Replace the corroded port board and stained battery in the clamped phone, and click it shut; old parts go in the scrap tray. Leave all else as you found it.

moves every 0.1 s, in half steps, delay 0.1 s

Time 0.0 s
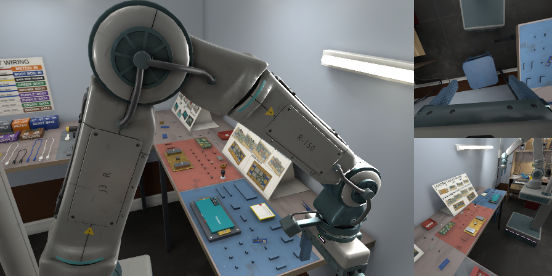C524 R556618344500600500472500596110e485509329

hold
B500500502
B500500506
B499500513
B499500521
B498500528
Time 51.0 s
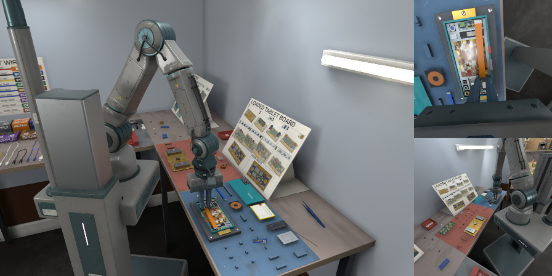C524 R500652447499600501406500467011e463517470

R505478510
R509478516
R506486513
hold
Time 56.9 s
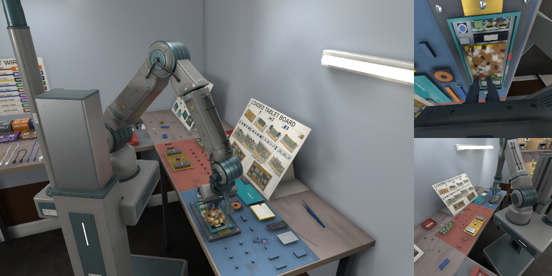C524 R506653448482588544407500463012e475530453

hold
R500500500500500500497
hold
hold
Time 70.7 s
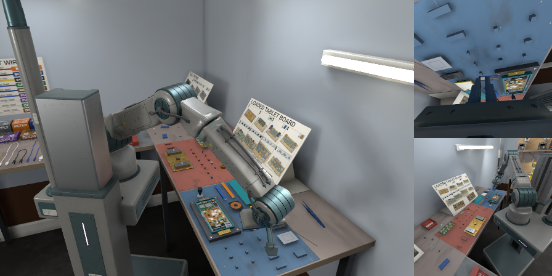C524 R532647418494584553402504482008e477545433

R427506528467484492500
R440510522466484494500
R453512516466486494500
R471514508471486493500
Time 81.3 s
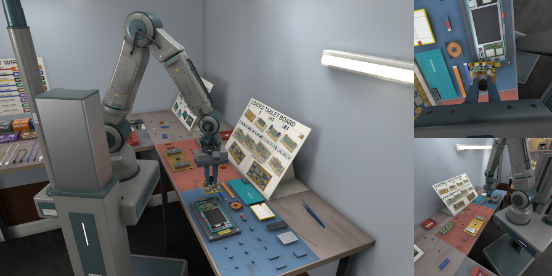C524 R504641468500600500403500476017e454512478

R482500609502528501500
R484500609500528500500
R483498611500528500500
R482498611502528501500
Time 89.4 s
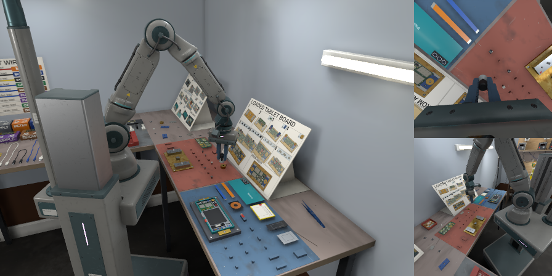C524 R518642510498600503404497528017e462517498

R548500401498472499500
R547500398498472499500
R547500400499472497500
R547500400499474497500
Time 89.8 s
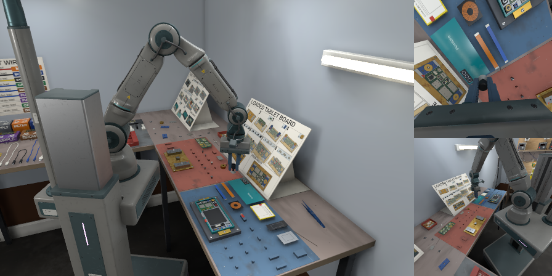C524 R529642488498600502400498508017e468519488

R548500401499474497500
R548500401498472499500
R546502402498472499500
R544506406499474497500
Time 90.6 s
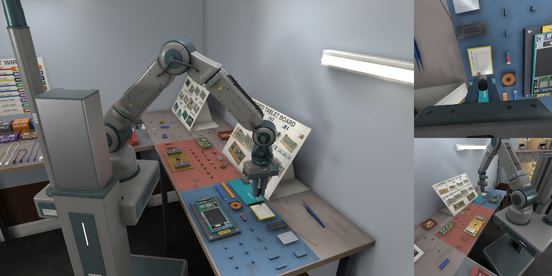C524 R547647451500600501405500468017e481531466

R502514494498498499500
hold
hold
hold
R506502485
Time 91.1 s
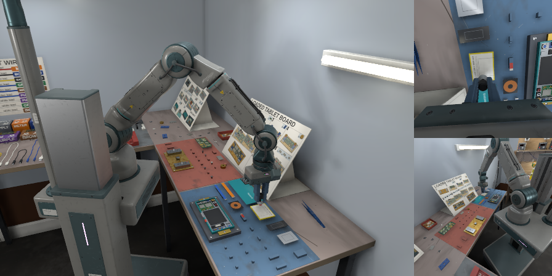C524 R547649450500600500406500467017e482532466

R509508471
R508518473
R506526485
R504522495
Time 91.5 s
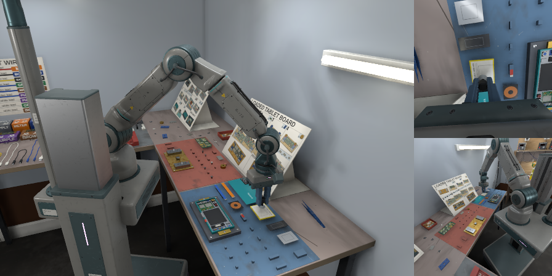C524 R549650446500600500405500467017e484534463

R501514498
R498506499
R498508499
hold
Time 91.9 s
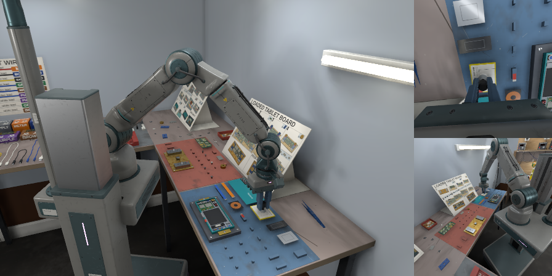C524 R549653445501600500405501467017e485536462

hold
R492484499502500501500
R479460499
R451448494503498499500
R422456492
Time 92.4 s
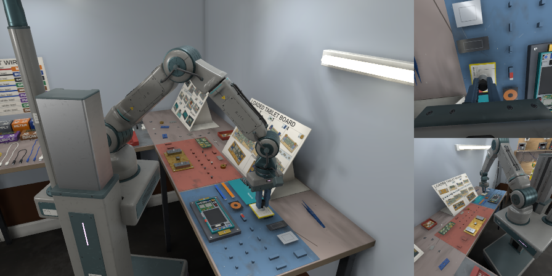C524 R548650445500600501405501467017e482534462

R404474487503498499500
R399490485503498499500
R399500485503498499500
R404502487503498499500
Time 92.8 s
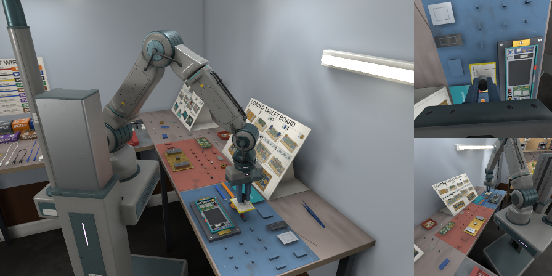C524 R529644442502600502406503466017e469522461

R418508490503496499500
R436512493503496499500
R459516495
R478516496502498501500
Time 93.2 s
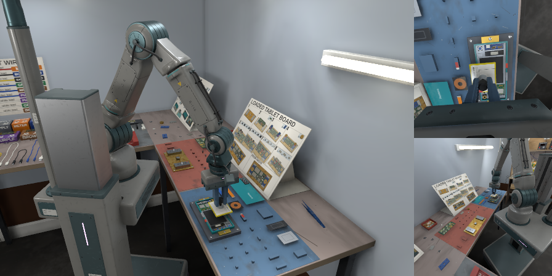C524 R511645440503600504407505464017e459517459

R492510499
R498504499
hold
hold
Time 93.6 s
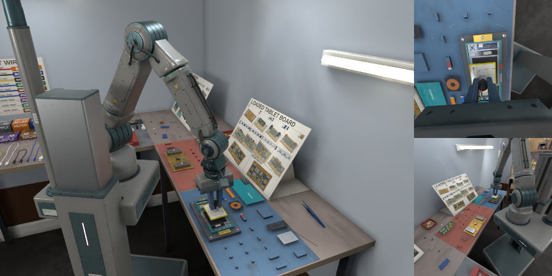C524 R508648439503600505407505463017e459518457

R500508494
R499514487
R499514487
R500508494501502498500
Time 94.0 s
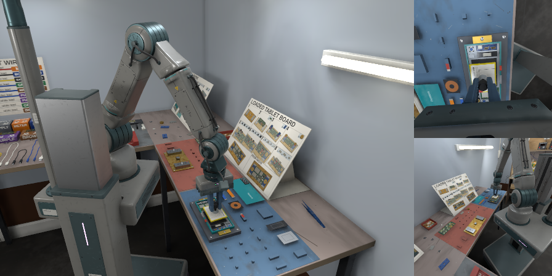C524 R508650437503600505407504463017e461519455

R500504496
R500502496500500500500
R500500496
R499500497
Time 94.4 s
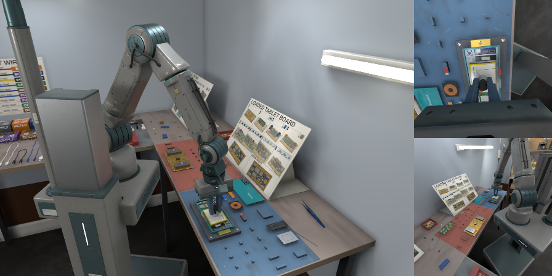C524 R508650436503600505407505464017e461519455

R498502499495500502500
R500502500492500503500
R500502500492500503500
R500502500494500504500
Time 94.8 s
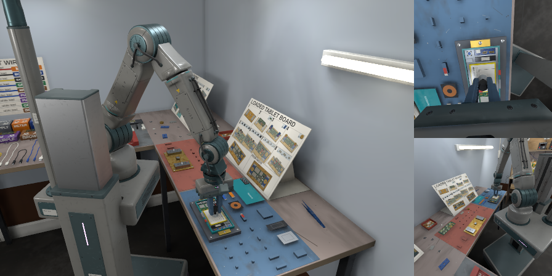C524 R508651436502600503407503463017e462519456

R502504501493500512500e526508527
R502504501491500522500
R502502501490500526500
R502506501490500526500
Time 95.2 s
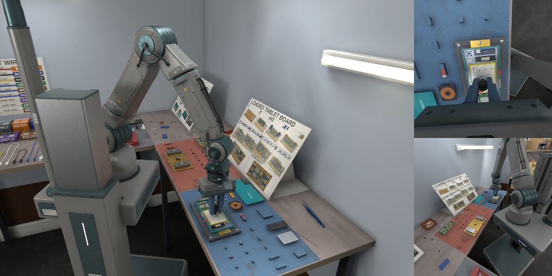C524 R509651436493600497407493463017e466521461

R502508501494500517500
R502512501
hold
R500508500
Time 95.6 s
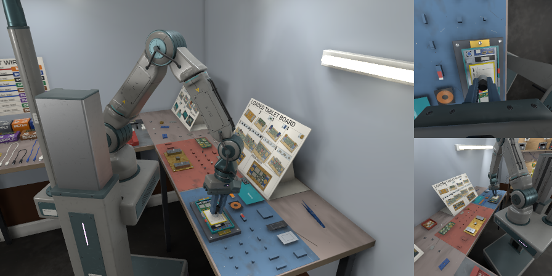C524 R509651437481598493409480464017e472524465

R500502500
R499492502501500498500
R492478514506500485500
R486470525510500474500
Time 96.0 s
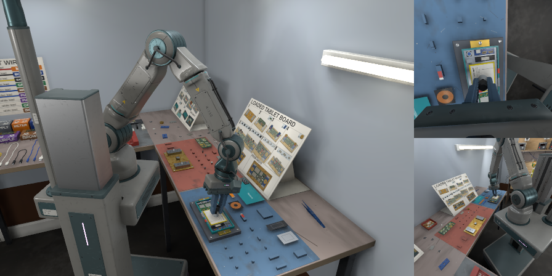C524 R509651437481598493409480464017e471523465

R488476519508500479500
hold
hold
hold
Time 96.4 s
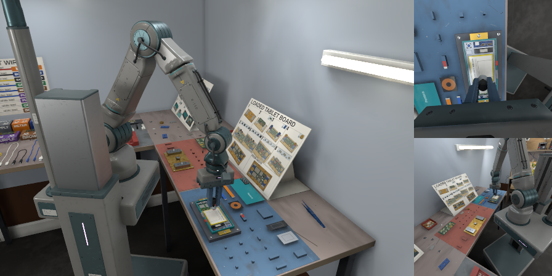C524 R507646440494600498407494463017e462517465

R497500501
hold
R499500504
R493494519501500498500
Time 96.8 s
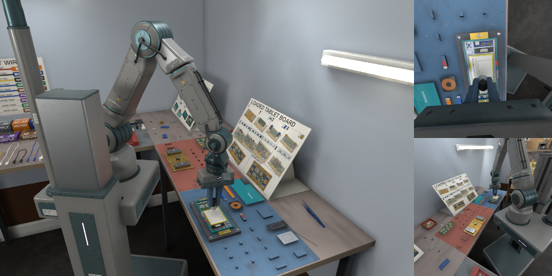C524 R507646440494600498407493463017e462518465

R485492539
R474492563501500496500
R468496578501500496500
R465502585501500496500
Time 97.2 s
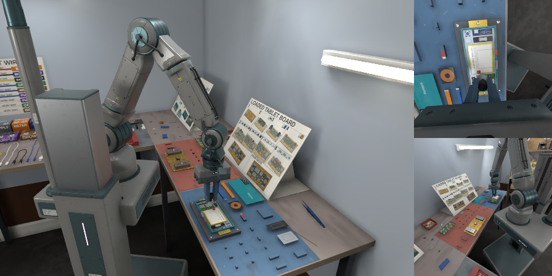C524 R504645448495600498407495463017e458515468

R467510586503500497500
R471524577503500497500
R474540563501500496500
R484546541501500496500
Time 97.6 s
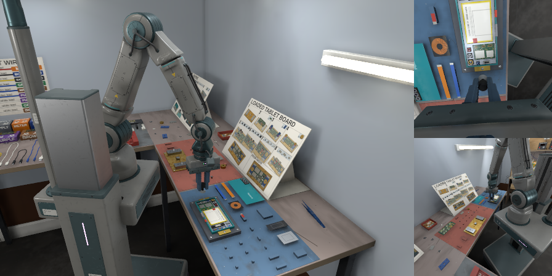C524 R497647465498600500407498463017e454512475

R495542519
R499528504
R500514500
R501504498501500498500
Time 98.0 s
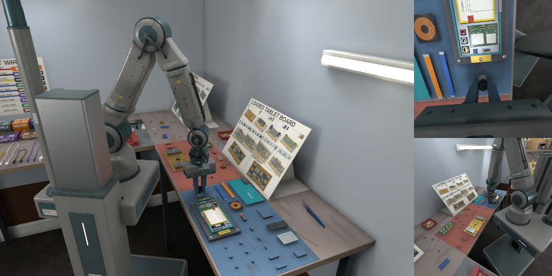C524 R495656471500600500407500463017e461515476

R501500498501500498519
hold
hold
hold
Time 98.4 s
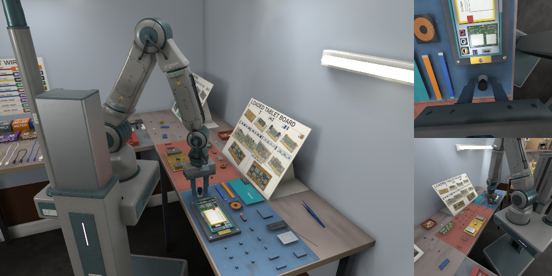C524 R495656471501600501407501463036e461516475

hold
hold
R501472503
R507448509
R532452534
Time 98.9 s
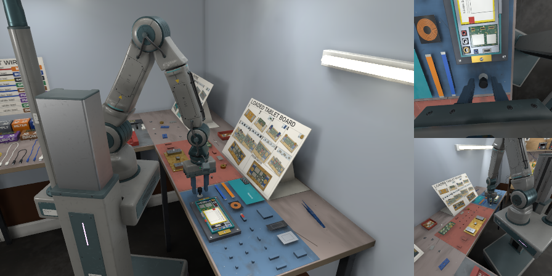C524 R495652471501600501407501463036e459514475

R558474561499500502485
R574492575
R572502575500500500500
R560514561
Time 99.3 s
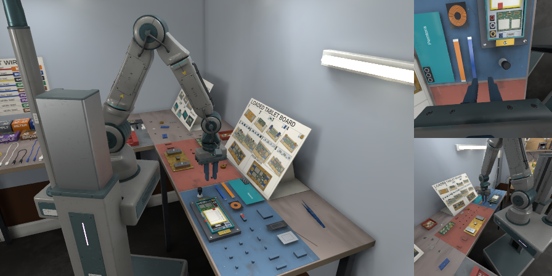C524 R507647484500600500407500463021e458514482

R546524547
R528528528
R512524513
R503514503
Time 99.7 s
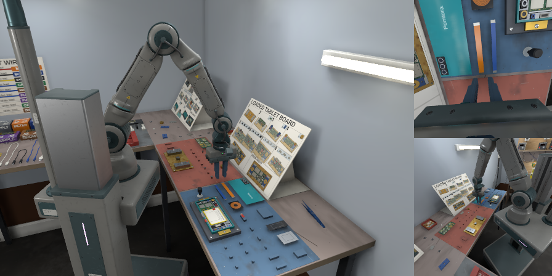C524 R515652493500600500407500463021e467519487

hold
hold
hold
R501510496
R504520491500498500500
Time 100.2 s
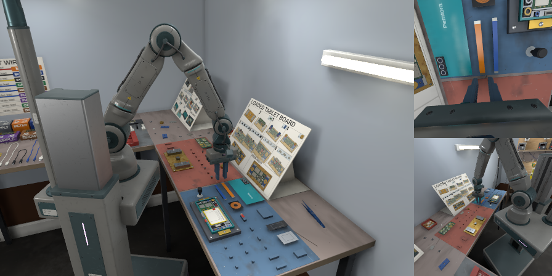C524 R515654493500600500407501463021e469520487

R504520491
R501514496
R500508500
hold
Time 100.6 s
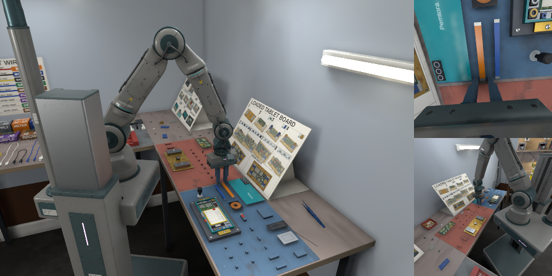C524 R516657491500600501407500463021e472522487

hold
R500500500500500500496
hold
R500500500500500500496
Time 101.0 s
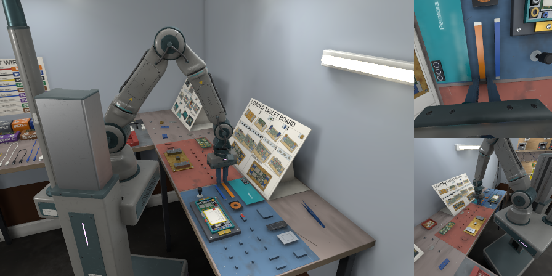C524 R516658491500600500407500463017e472522487

hold
R500500500500500500497
hold
R500500500500500500497
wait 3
R495474490
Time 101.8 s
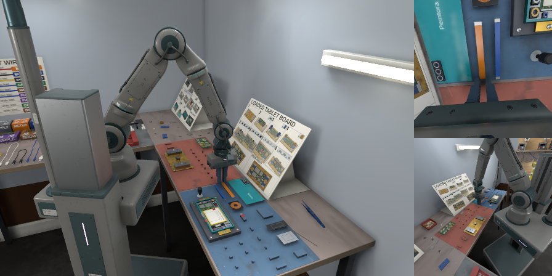C524 R516658491500600500407500463011e472522487

R490448475
R476448444502500501500
R464466416
R457484398502502501500
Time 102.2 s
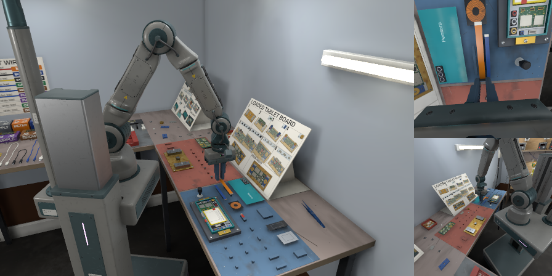C524 R513649483500600501407500463011e465517483

R456494396502500501500
R456500396502500501500
R459502399
R462506413502500501500
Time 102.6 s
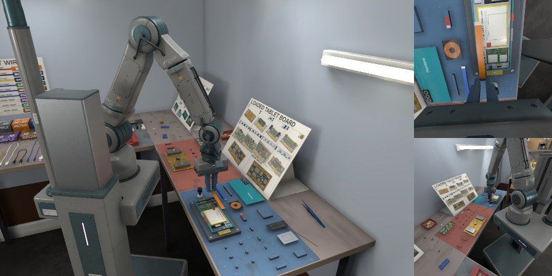C524 R504648461500600503407501463011e459514471

R471510429
R480514452
R488514474499500502500
R495510490
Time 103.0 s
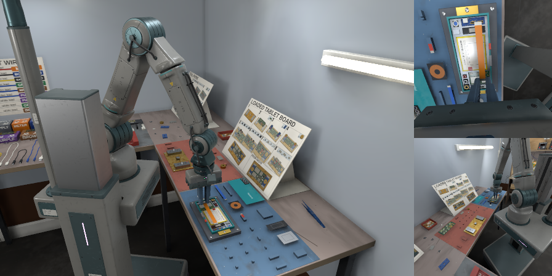C524 R498650447500600504407501463011e457515463

hold
hold
hold
R501506498
R500512496
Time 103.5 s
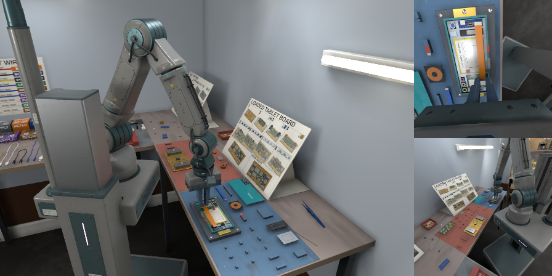C524 R498651446499600503407500463011e458516462

R500512496
hold
R500502500
R500502500502498501506
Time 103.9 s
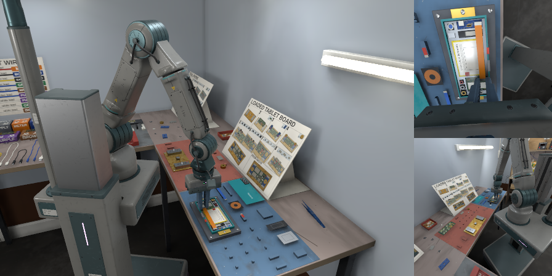C524 R498653446499600503407500463011e459517461

hold
R500500500500500500500
hold
hold
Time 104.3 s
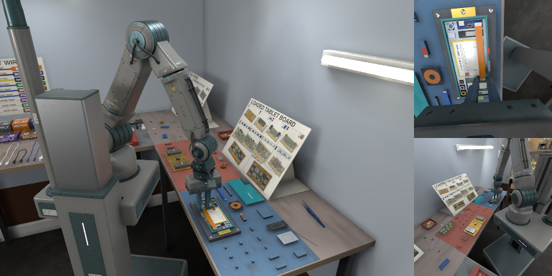C524 R498653446499600504407500462017e460517460

hold
R505494487498500499496
R511488472
R517490455498502499500
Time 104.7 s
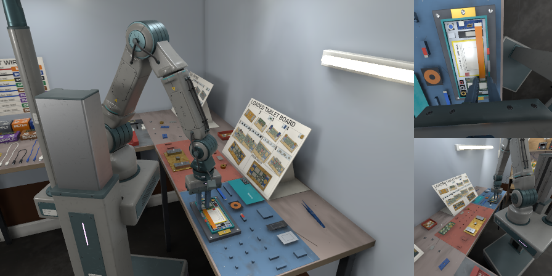C524 R499653445499600503407500462017e459517460

R521498446496502499500
R518504451496502499497
R513506466
R507508481498500499497
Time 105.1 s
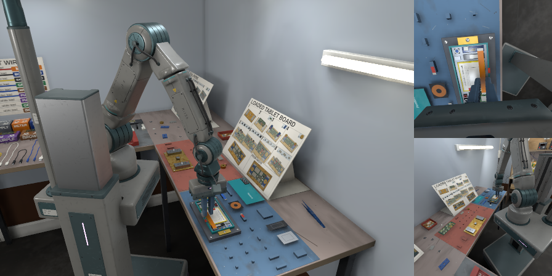C524 R503652435500600502407500463010e461519457

R503510493
R500508500498500499497
R499506502
R499508502
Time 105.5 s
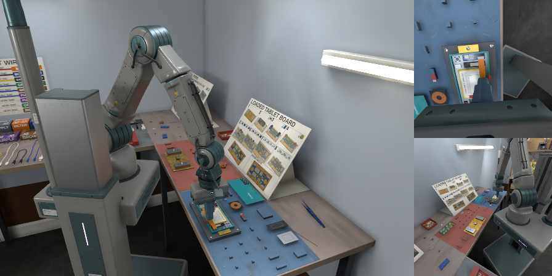C524 R504653432500600501407500463000e462520455

R500510500
hold
hold
hold
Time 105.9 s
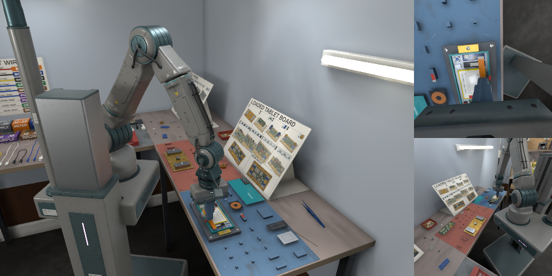C524 R504654432500600500407500463000e463520455

R501486513
R502466533
R506462564
R508474593500500500518
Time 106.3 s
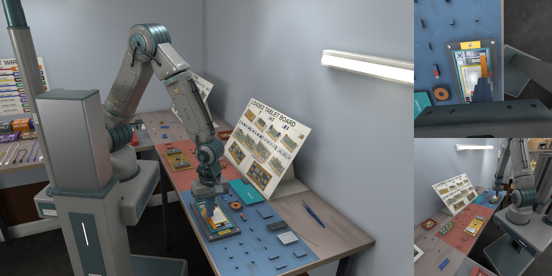C524 R504649437500600500407500464000e459517461

R511488607
R512494609
R512498609
R512500609
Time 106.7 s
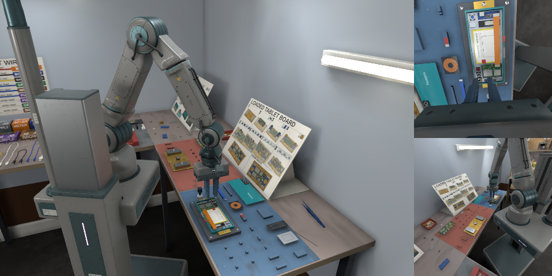C524 R506647457500600500407500464018e458515470

R510504609
R508506602
R508516586
R507524567
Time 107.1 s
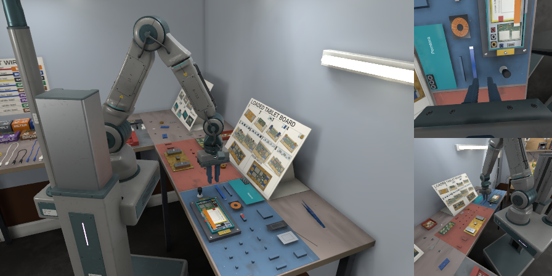C524 R508648482500600500407500464018e461515482

R504526540
R502522518
R500514504
hold
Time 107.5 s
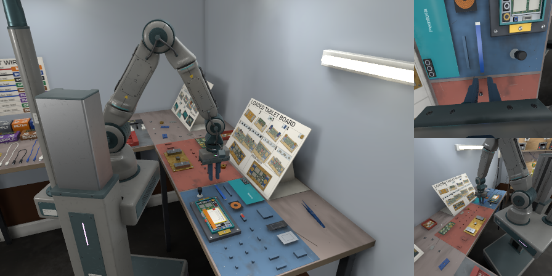C524 R508653489500600500407500464018e465517485

hold
hold
R502510494
R504520491
